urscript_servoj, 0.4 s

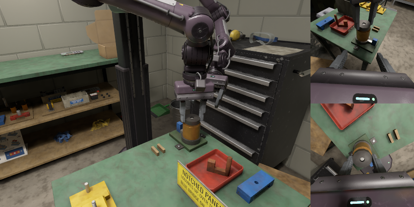R joints 68 23 -97 75 -69 -15 -9, 485 -100 880, -1 0 -100, -51 -86 0, 50. L joints 15 43 -58 94 -21 0 -152, 429 24 876, 35 -76 -55, -91 -41 0, 78. Torso joints 873. Base. Camera 860 -488 1197, -75 49 -44, 57 82 -4
servoj([1.1919, 0.3972, -1.7008, 1.3035, -1.2085, -0.2598, -0.1563]) # right
rq_move(139) # right
servoj([0.2537, 0.7482, -1.0047, 1.6463, -0.3649, -0.0062, -2.6561]) # left
rq_move(74) # left
set_torso([0.873])
set_base([0.000, 0.000, 0.0000])

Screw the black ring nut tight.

servoj([1.0951, 0.4086, -1.5420, 1.2819, -1.2741, -0.3616, 0.6223]) # right
rq_move(162) # right
servoj([0.2539, 0.7472, -1.0051, 1.6451, -0.3645, -0.0060, -2.6569]) # left
set_base([0.000, 0.000, 0.0001])
